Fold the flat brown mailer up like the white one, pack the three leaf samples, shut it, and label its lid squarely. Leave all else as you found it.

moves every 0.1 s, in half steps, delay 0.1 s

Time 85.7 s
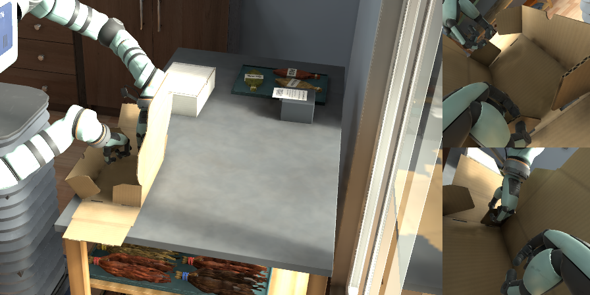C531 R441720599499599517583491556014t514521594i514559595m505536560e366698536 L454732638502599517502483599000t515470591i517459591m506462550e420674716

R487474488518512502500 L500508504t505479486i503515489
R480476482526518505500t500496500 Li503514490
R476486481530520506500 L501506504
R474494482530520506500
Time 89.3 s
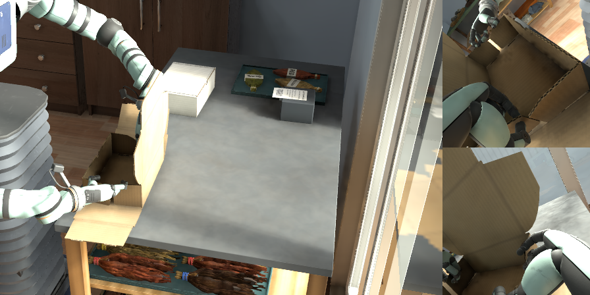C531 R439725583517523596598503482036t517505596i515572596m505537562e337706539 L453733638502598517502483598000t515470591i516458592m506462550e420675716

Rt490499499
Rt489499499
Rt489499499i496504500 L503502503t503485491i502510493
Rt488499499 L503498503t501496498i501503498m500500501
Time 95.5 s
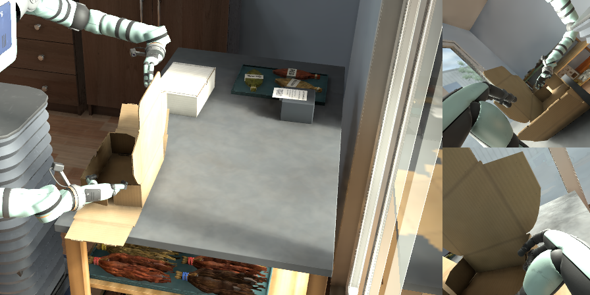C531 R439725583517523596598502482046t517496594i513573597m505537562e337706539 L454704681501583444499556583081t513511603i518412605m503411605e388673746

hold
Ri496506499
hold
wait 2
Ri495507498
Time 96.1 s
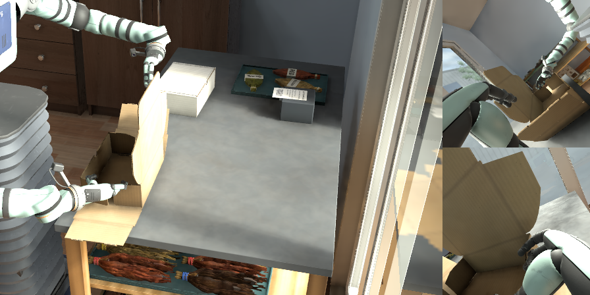C531 R439725583517523596598502482046t518496594i513573597m505537562e337706539 L454704681501583444499556583081t513511603i518412605m503411605e388673746

hold
hold
hold
Ri495506499
hold
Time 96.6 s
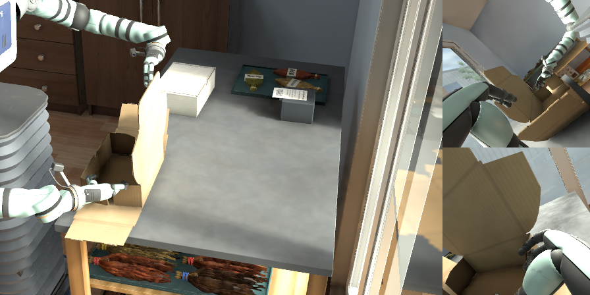C531 R439725583517523596598502482046t518496594i513574596m505537562e337706539 L454704681501583444499556583081t513511603i518412605m503411605e388673746

hold
hold
hold
Ri495506500
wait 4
L506544500504500500500e498534477
R500512500502500499500 L510588498e501556459
R500512500501500497500 L507600485498498501500
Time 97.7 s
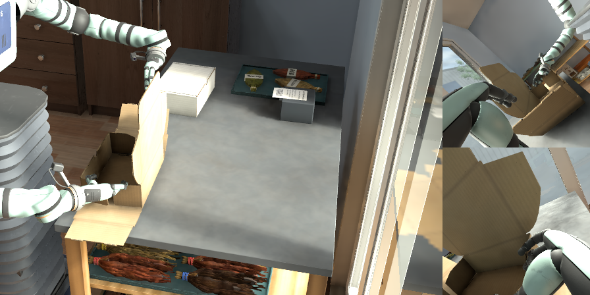C531 R439725583517523596598502482047t518496594i513574597m505537562e337706539 L454711682501584445499555584081t513511603i518412605m503411605e388676744

Ri495505499 L499592470491498499500
L495554459485500499500
L494512457483500500500
L495490465483500500500e491524478
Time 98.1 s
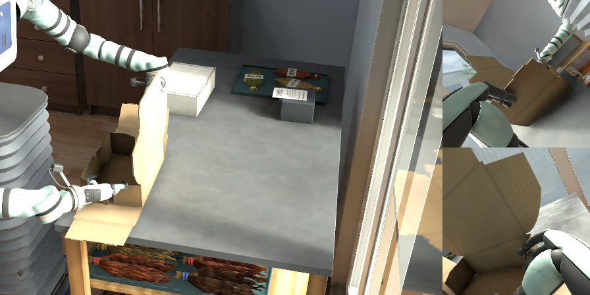C531 R439725583518523596598501482047t519496594i513574597m505537562e337706540 L454726675501578438498562578081t513511603i518412605m503411605e388688734

L496482472482500498500e489526476
L495476464485500499500e488522479
Rt496499499 L494472451485500501500
L493476443487500499500
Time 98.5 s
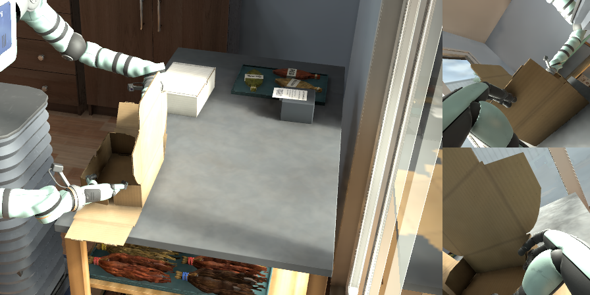C531 R439725583518523596598501482047t519496594i513574597m505537562e337706540 L453722667501570429498571570081t513511603i518413605m503411605e386693729

Ri495504498 L490484435487500499500i500498499
L491494431485500499500
L491502433483500500500i500497499
L491506437485500499500
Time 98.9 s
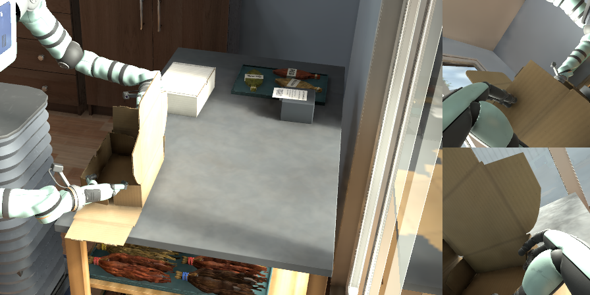C531 R439725583518523596598501482046t519496594i513574596m505537562e337706540 L450719653502561421499579561081t513511603i518414605m503411605e385698722

Ri495505500 L492508441t500492501i500501500m500503500
Rt495499500 L493506449509500501500t500490502i500505501m500505500
L496504456524500501500t500491501m500505500
L498506467533500502500t500493500i500506500m500505500
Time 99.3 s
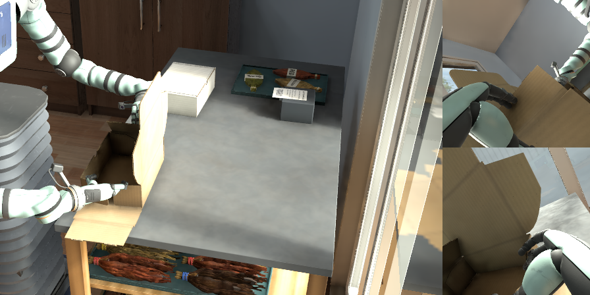C531 R439725583518523596598501482047t519496594i513574596m505537562e337706540 L448721641502561421499579561076t513504604i518416605m503415605e384702715

L500510472537500501500m500505500
Rt495500499 L501510480539500500500t500495500i500504500m500505500
L501510487537500501500t500494500i500505500m500505500
L500512489537500501500t500493500i500505500m500505500
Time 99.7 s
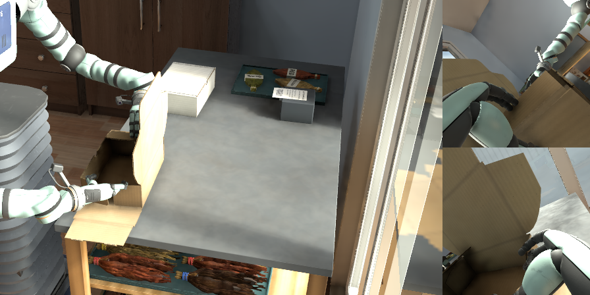C531 R439725583518523596598500482047t519496594i513574596m505537562e337706540 L448723637501581441498559580065t513497604i518421605m503420605e388698719

Ri496504499 L500514489537500501500t500498500i500505500m500505500
L502516493535500502500t500496500i500501500m500501500
L502518495533500502500t501493500i500502500m500501500
Rt494500499i495504500 L502516495530500501500
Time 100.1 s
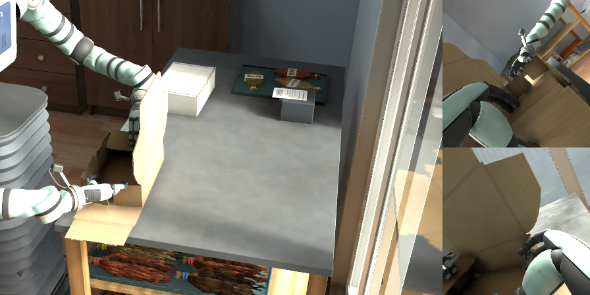C531 R439725583518523596598501482047t519496594i513574596m505537562e337706540 L448727636501593464498536593057t512493604i517425605m503423605e395693722

L501516497529500502500t501493500i500505500m500503500
L502516499522500502500t500493500i500506500m500505500
Ri495503499 L503512501517500500500
L501512502513500499500t500494500i500504500m500504500
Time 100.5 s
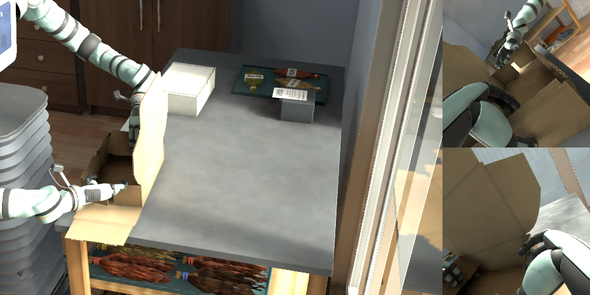C531 R439725583518523596598501482046t518496594i513574597m505537562e337706540 L448731637500598482497518598048t513488604i517429605m503426605e401690721

L500512500511502500500t500494500i500504500m500504500
L500510500509502501500i500504500m500504500
R498512501502500499500 L500510500509500501500t500494499i500505500m500504500
R498510501500500496500 L500510500507500502500t501492499i500505500m500504500
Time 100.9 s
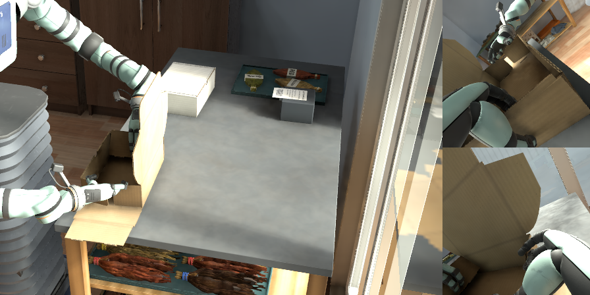C531 R439725583518523596598501482046t518496594i513573596m505537562e337706540 L448733638500599490498510599040t512484604i517433605m503430605e403689720

R498510501500500494500 L501508502504500500500t501491499i500506500m500504500
R498508501501500491500t494499500 L501508502504500500500t501490498i500506499m500505499
R498508501500500489500t494499500i497504500 L500506500504500500500t501489498i500506499m500505499
R496508501500500489500 L500504500t501488498i500506499
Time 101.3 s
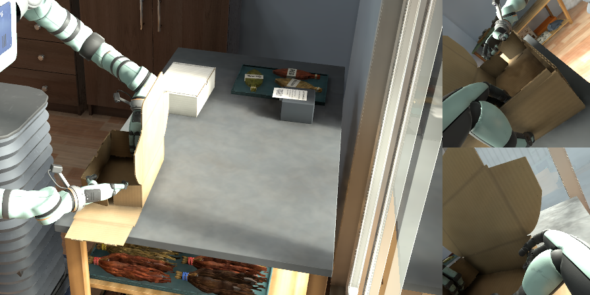C531 R439725583519523596598496482047t519496594i511575596m505537562e336706541 L448735638500600494498506600031t512480604i517438605m503435604e404688720

R496506501500500489500 L498504501t501488497i500506499m500503500
R496504501t491499499 Lt501487497i500507499m500504500
Ri498501499 L498502501t501487497i500508499m500505500
Rt490499499i499499499 L497502503t501487497
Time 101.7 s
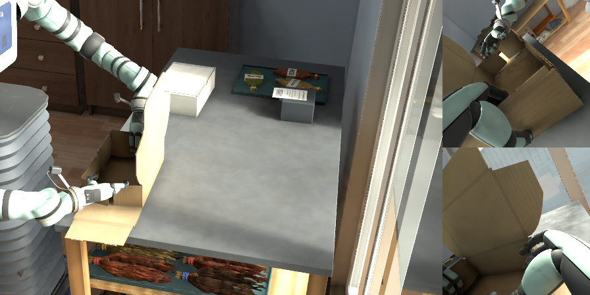C531 R439725583519522596598493482048t521496595i511577596m505537562e336707543 L448735639500600495498505600026t512477603i517440605m503437605e404688720

R494504502 L497502503t501487497i500508499
Rt489499499i499498500 L497500503i500509498m501506499
Ri500498500 L497500503t501488497
Ri501498500 Li500510497m501507498
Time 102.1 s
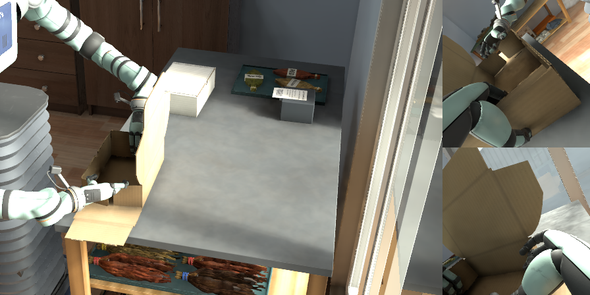C531 R439725583519522596598493482047t520496595i511576596m505537562e336707543 L448736640500600495498505600023t512474603i517440605m503438605e404688721

Rt489499498
hold
hold
L498500501500500500500
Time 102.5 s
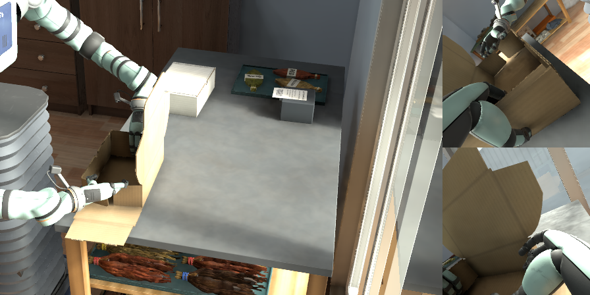C531 R439724583519522596598493482046t519497594i512574596m505537562e336707543 L448736640500600495498505600022t512474603i517441605m504438605e404688721

hold
L498502501t502481493i500515496m500509497
Rt489499499 L496504501497500499500t503477491i500517495m500511497
L496504501496500500500t503477490i499518494m500511496
Lt503477490i499517494m500510496
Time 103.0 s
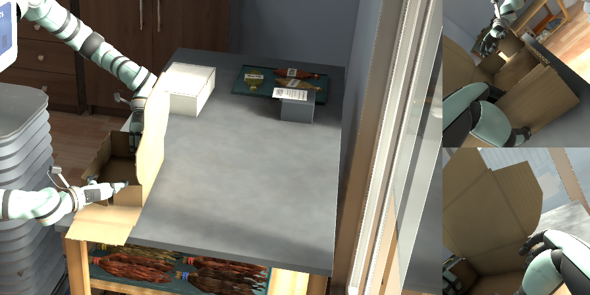C531 R439724583519522596598493482046t519497594i512574596m505537562e336707543 L448736640500600494498506600018t512472603i518443604m504440604e403688721

R496506501 L497500499492500501500t504477490i499517494m500510497
L498500501481500501500t504477490i500518494m500510497
L497500503474500499500
L497500503470500499500
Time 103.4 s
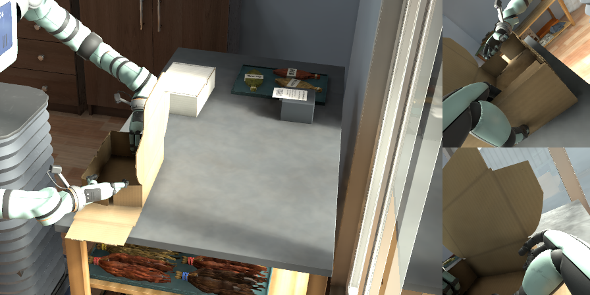C531 R439724583519522596598494482046t518496595i512574596m505537562e336707543 L448736641500599487498513599013t512469602i517445604m503442604e401689722

L500500504468500499500
L500500504468500499500
L499500503476498499500t504481491i499518492m500511495
hold
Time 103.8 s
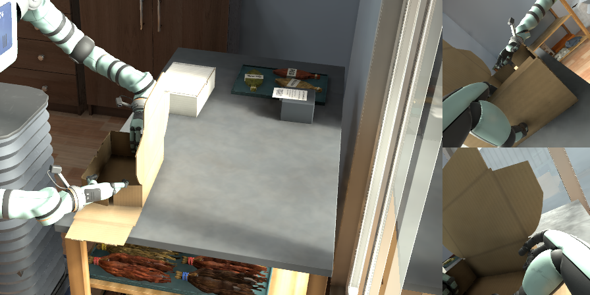C531 R439724583519522596598494482046t518496595i512574596m505537562e336707543 L448736641500594466498534594011t512468602i518445605m503442605e394693723

L501500502493500498500t505479491i499516493
Rt489500498
hold
hold
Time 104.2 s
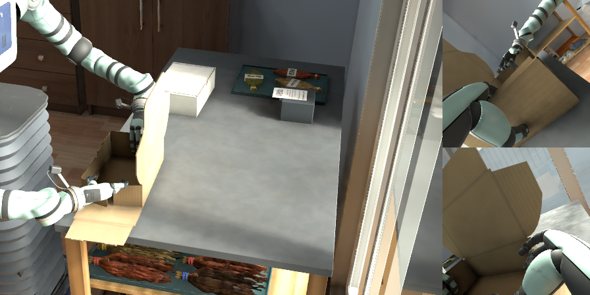C531 R439724582519522596598494482046t518496594i512574596m505537562e336707543 L448736641501593464498536593011t512469602i518446604m503443604e393694723

hold
L499504503503500501500t504484494i499512496m501508496
L501510502513500501500t503487496i499510497m501507497
L500514500517500500500t503491498i499508498m501506497
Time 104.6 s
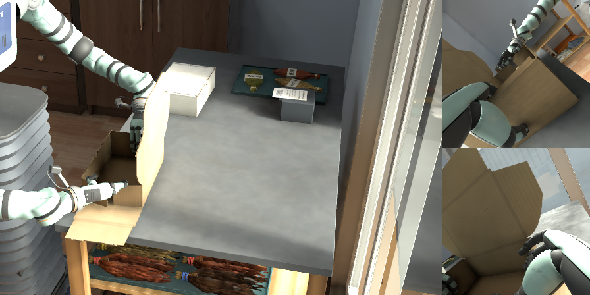C531 R439724583519522596598494482046t518497594i512574596m505537562e336707543 L448736642500595468497532595011t512468601i518446604m503443604e394693723

L499516498517500500500t502495499i499507498
Rt490499499 L499516496t502497500m500505498
L499512498503500501500t502497500i500506498m500504499
Li500504498m500503499
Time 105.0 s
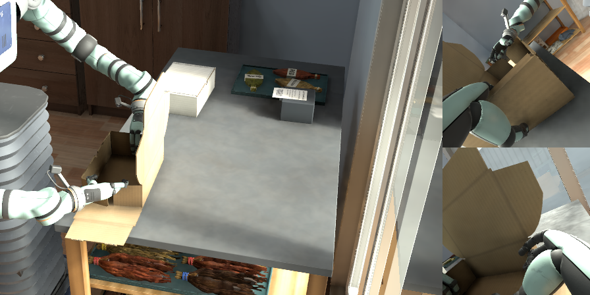C531 R439724583519522596598494482046t518497594i512574596m505537562e336707543 L448738642501597477497523597010t512468602i517447604m504445603e397691723

Rt490499499 Lt503494499i500506499m500504499
Lt503495499i500504499
L500514500t502497500i500503500m500503500
L500522500t502498500
L498524501t501496499i500501500m500500501
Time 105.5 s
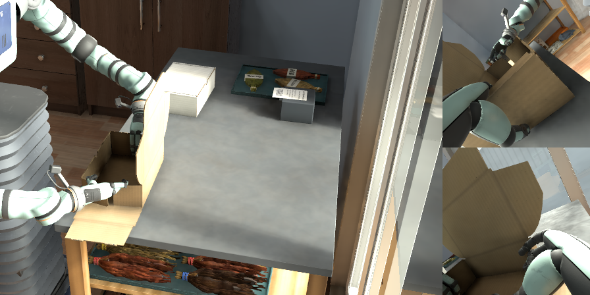C531 R439724583519522596598493482046t518497594i512574596m505537562e336707543 L448738641501597477498523597010t513469603i518448604m504445603e397691723

hold
L499524503t500496499i500499500m500498501
L501524502t501497499i500499500
L500526500
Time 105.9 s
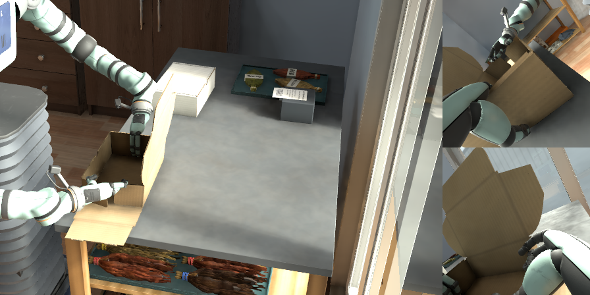C531 R439724582519522596598493482045t518497595i512574596m505537562e336707543 L448739641501597477497523597010t513469603i518448604m504445604e397692722

hold
Ri501499501 L499526503t501497499
Rt491498498
hold
Li500499500
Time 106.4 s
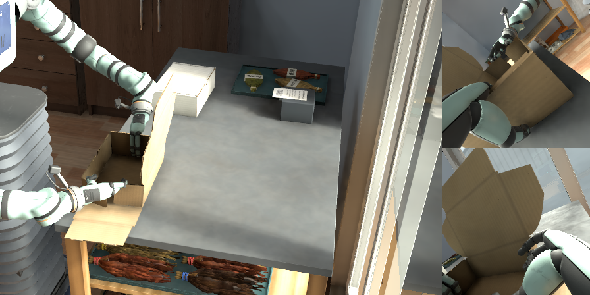C531 R439724582519522596598493482045t518498595i513573597m505537562e336707543 L448739641501597477497523597011t513470603i518448604m504444604e397692722

L501524502t501495499i500501500
Ri499501499 L501518502t502485495i500507498m500504499
L499512503t503476488i499514494m500507497
L500508500t504475487i499514494m500507497
Rt492498499 L500506500t504474487i499515494m500508497
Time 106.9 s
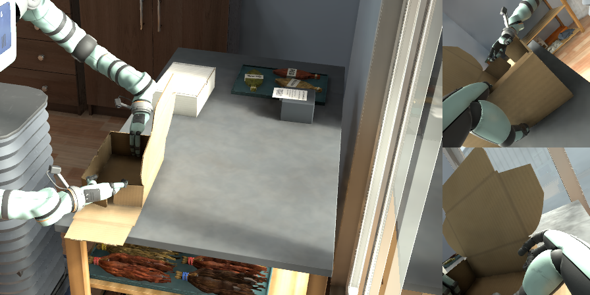C531 R439724583519522596598493482045t518497594i513574596m505537562e336707543 L448739642500598478497522598006t512468603i517451603m504448603e397691723

L500504500i500513495m500506498
Rt492498499
Ri500500501
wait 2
L500508500t503481491i499509496m500503499
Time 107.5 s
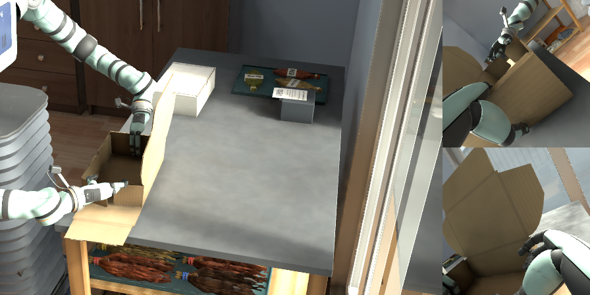C531 R439724583519522596598493482046t518497595i513574597m505537562e336707543 L448739642501598478498522598005t512467603i518452603m504448603e398691723

L500518500t503485494i499506498m500502500
L500522500t502489496i499503499m500501500
Rt493499498i500500499 L500524500t501491497i499502500m499500500
L500526500t501493498i499501500
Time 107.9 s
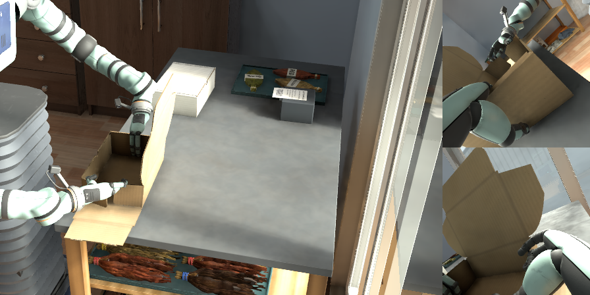C531 R439724583519522596598493482046t518497595i513574597m505537562e336707543 L448739642501598478497522598006t513468603i518451604m504448604e397691722

L500526500t501494498i499500500m500499500
L500528500t501495498
hold
Rt493497499 Lt501495499i500499500
Lt501496499m500499500
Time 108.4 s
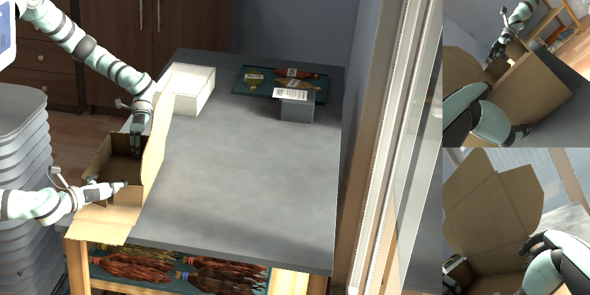C531 R439724583519522596598493482045t518498594i513574596m505537562e336707543 L448739641501597478497522597008t512469603i517450604m504447604e397691722

hold
hold
R500484504 L500522500504502500500t501491497i500503499m500501500
R498462501497498493500 L500518500509502501500t502484494i500507497m500504499
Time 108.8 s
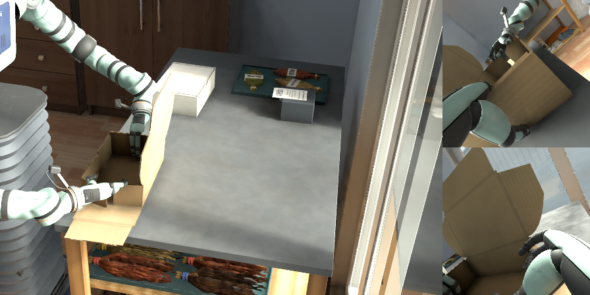C531 R439724583519522596598493482045t517497595i513574596m505537562e336707543 L448739641501598478498522597009t512469603i517449604m504446604e397692722

R499464487489490489500t498498499 L499514498511500502500t502484493i500508497
R500480472482482486500t502504501 L499510498511500502500t502484494m500504499
R500490466477478485500t503507501 L499506496
R497492465475478486500t503507501 L499506498504500500500i500508497
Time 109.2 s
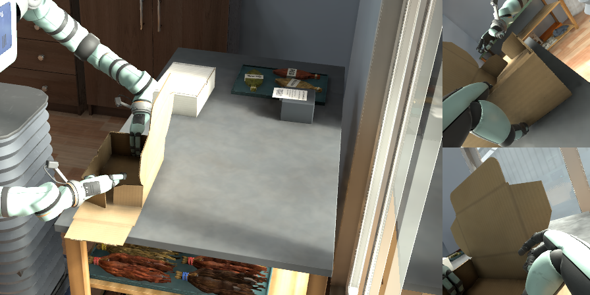C531 R438719579512531594598484492044t511498595i513574596m505537562e337705537 L448739642500599484498516599006t512467603i517450604m504447604e400690722

R495492465473478487500 L500504511t502485494i500509497m500505498
R495492465473478487500t501503500 L502504527
R495492465475478486500 L506506545
R494492468475478486500t500501500 L508506561503500501500
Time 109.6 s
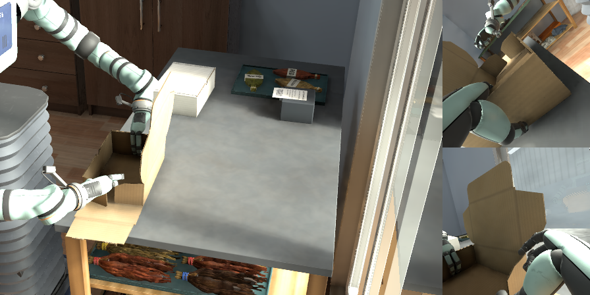C531 R437718571501548587596474513038t513504595i513574596m505537562e342700529 L448739645500599485498515599005t512465603i518449604m503446605e399689724

R495492470473478487500 L507506570i499512496m500507498
R497492471473478487500 L508506572
R495492470474478488500 L510506571
R495492470474478488500 L509506567
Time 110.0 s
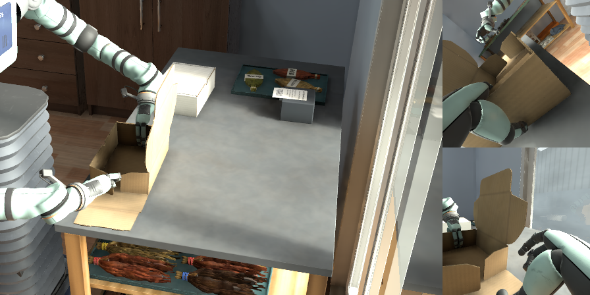C531 R436717563493565576589469534038t513505595i513574596m505537562e346695522 L451739659500599485498515599005t512465603i517449605m503446605e397686730

R495492470473476487500 L506506555
R495494470473476487500 L506506543501502502500t502490496i500509497m500505498
R495492470474478488500 L503502525500512500500t501497499i500503499m500502499
R496492472477480490500 L500496511498522501500t500501500i500499500m500499500
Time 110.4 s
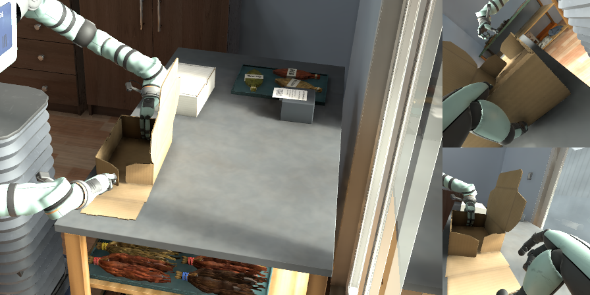C531 R435716556488579560578470555038t513505595i513574596m505537562e350690517 L452739669499599485500515599005t512465603i517449605m503446605e395683735

R497494482486488492500 L500482504498516501500t500501500i500499500m500498500
R498498494495496498500 L499462503t500501500i500498500m500497500
L497444503t500502500i500498500m500497500
L497434503502500499500t500507500i500494500m500494500
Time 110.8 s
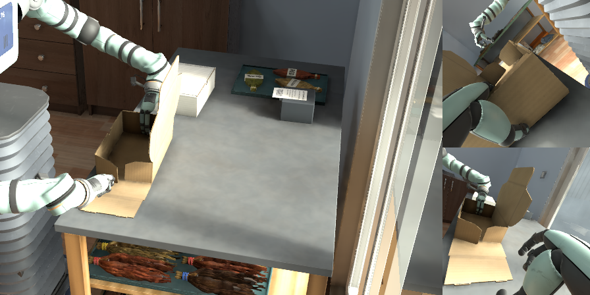C531 R435716552487585551573472563038t513505595i513574596m505537562e352687514 L452734670498599484509516598011t512468604i517446605m503444605e397681735

L498430505t500516500i500488500m500490500
L498432501503498501500t500521501i500484500m500485500
L495444482504488500500t500522501i500482500m500483500
L494460462507478502500t500521501i500482500m500482500
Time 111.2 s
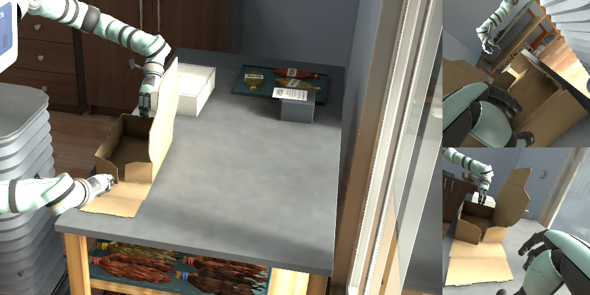C531 R435716552487585552573472563038t513505595i513574596m505537562e352687514 L452719670499599487507513599039t512484604i517433605m503432605e399673740

L490478450507472502500t501520500i500482500m500481500
L489492444507472502500t501517498i500487499
L488504440509472501500i500492499
L488516440509472501500e516528468
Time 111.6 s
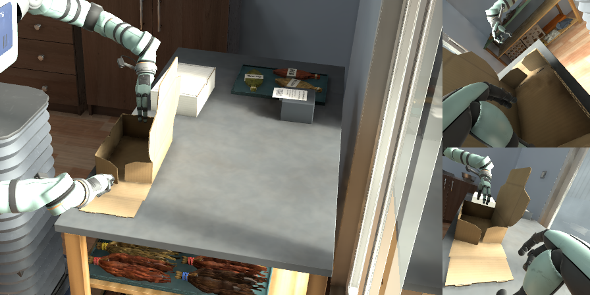C531 R435716552488585552573472563038t513505595i513574596m505537562e352687514 L450716659500600493487507599081t513507604i518412605m503411605e401671740

L490522440509472501500e515538460
L489520444509474501500
L493510466504484500500t500501500
hold
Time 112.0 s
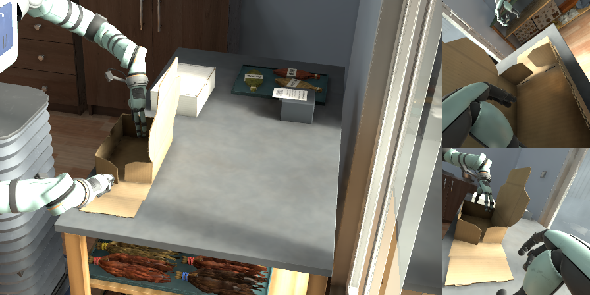C531 R435716552487585552573472563038t513505595i513574596m505537562e352687514 L448720647500600500468500595081t513510603i518412605m503410605e405677732

L498498501
hold
hold
hold
L496498501
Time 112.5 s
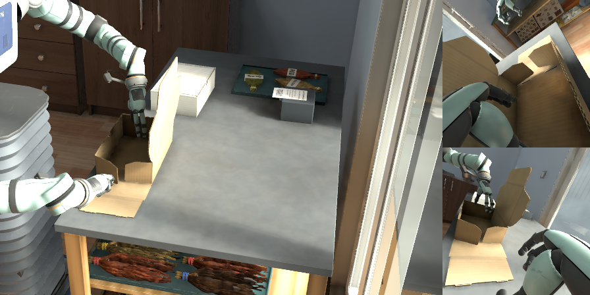C531 R435716552487585552573472563038t513505595i513574596m505537562e352687514 L449720646500600500467500594081t513511603i518412605m503410605e405678731

R499496503 L494498502
hold
hold
R498498501
hold
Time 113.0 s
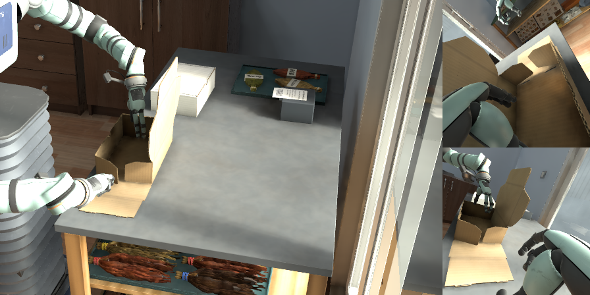C531 R435716552488585552573472563038t513505595i513574596m505537562e352687514 L448721646500600500467500594081t513511603i518412605m503410605e405678732

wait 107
R498496535499494485500t500502498i500497497 L504538494500492500500
R499494571497488471500t500505496i500495496 L511578489500486500500
R499492582497486465500t500505496i500495496 L510580492500486500500
R501492581497484465500t500504497i500496498 L506566493501490497500
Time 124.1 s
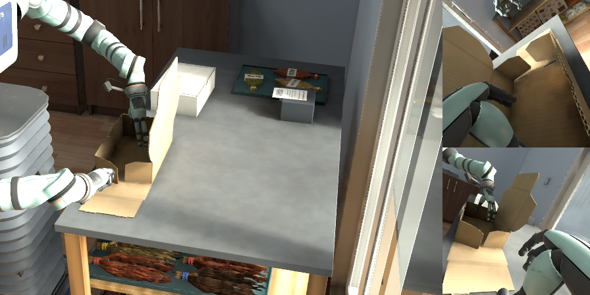C531 R435716560494586550567466566034t513507594i513571593m505537562e352690517 L449729645499600500462500593081t513511603i518412605m503410605e403683729

R501494581498484467500t500501500i500499500 L503550497501494497500
R499496582498486467500t500506499i501495499m500500498 L500534500
R497496582499486468500t500502500i500499500m500500501e500536556 L498518501
R498498584500486472500t500501499m500500501
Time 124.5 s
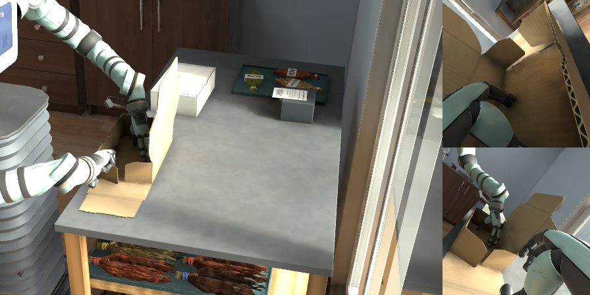C531 R436715578511587548548452574028t513511591i513567592m505537562e351697527 L451740644501600499458501591081t513511603i518412605m503411604e400688725

R496506589505488479500m500500501 Lm501500502
R490514592510488486500
R488524580509490490500
R488532564509494495500
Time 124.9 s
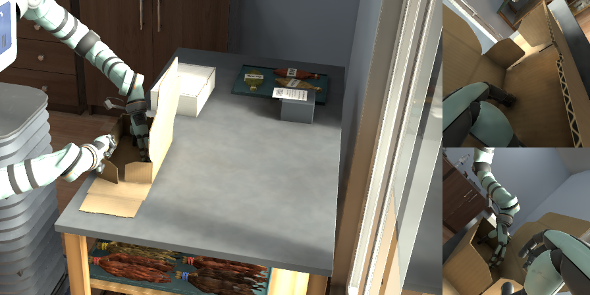C531 R435717597521583553531443576027t513512590i513567592m505537562e352704539 L451740644502600498457502590081t513511603i517412605m503411604e399688725

R493544539506496498500 Lt500499500
R500550517 Lm500499502
R513534518 L498514501
R525510531 Lt500498501m500499503
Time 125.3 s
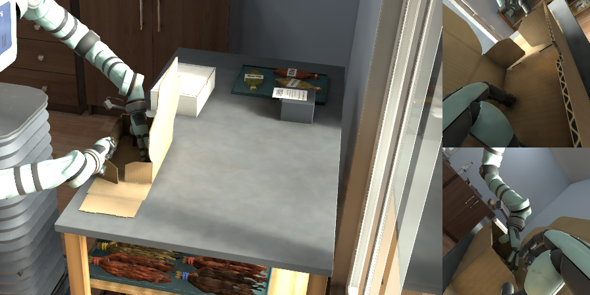C531 R434726607521580557527440575027t513512590i513567592m505537562e351707548 L451740644502600498457503590081t513511603i517412605m503411604e399688725

R526498539 Lt500498500
R517496545 Lm501499502
R507498547e517498511 Lt500497500
R498498546e514496497
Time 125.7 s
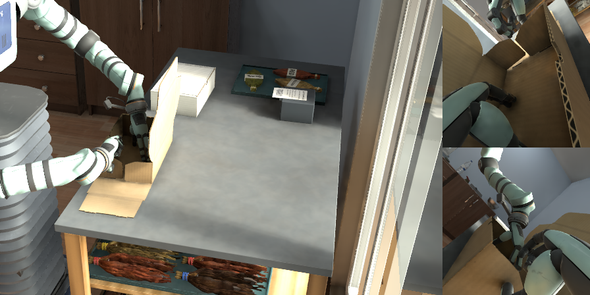C531 R438728616521580557527440575027t513512590i513567592m505537562e356707553 L451740644502600497457503590081t513510603i517412605m503410606e399688725

R487498544t501500500e504498494 Lt500496501
R476496539 Lt500495501
R468496534 Lt500494501
R465492526
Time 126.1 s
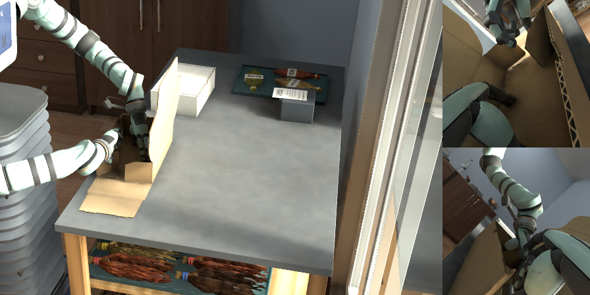C531 R436728626521580556527440575027t513512590i513567592m505537562e357707553 L451740644502600498457503590081t513509603i517412605m504410606e399688725

R487466505 Lt500496501
R513438482499500503500 Lm500500501
R534440459495502504500 Lt500498500
R544456441494504502500
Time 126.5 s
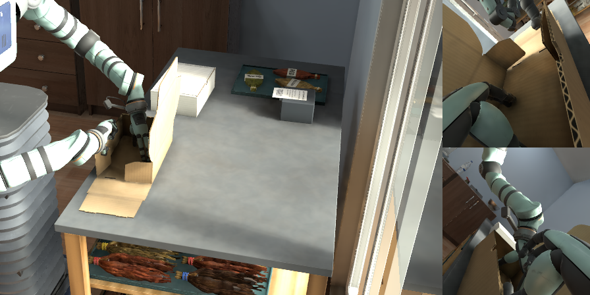C531 R433721627521580556528440575027t513512590i513567592m505537562e356707551 L450740644502600498457503590081t513508603i517412605m504410606e399688725

R542474426493504503500
R535488418489506504500t499500500e522476455
R522500412485506506500e506478453
R508510409482506509500e493478449
